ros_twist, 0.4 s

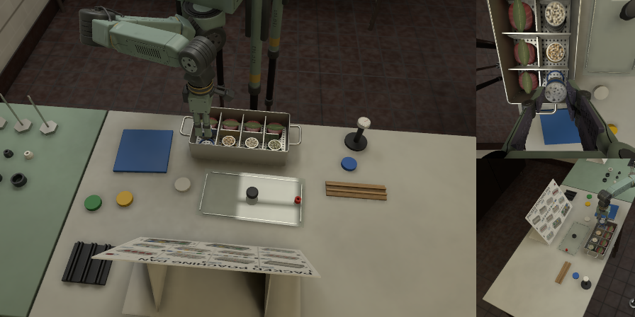R 567 160 117, 0 0 -100, 96 29 0, 38. Base. Camera 1162 516 933, -53 -22 -82, -39 92 0

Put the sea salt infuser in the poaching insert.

twist: {linear: {x: -0.001, y: 0.000, z: -0.107}, angular: {x: 0.00, y: 0.00, z: 0.00}}
gripper: {position: 0.035}
cmd_vel: {linear: {x: 0.000, y: 0.000}, angular: {z: 0.000}}
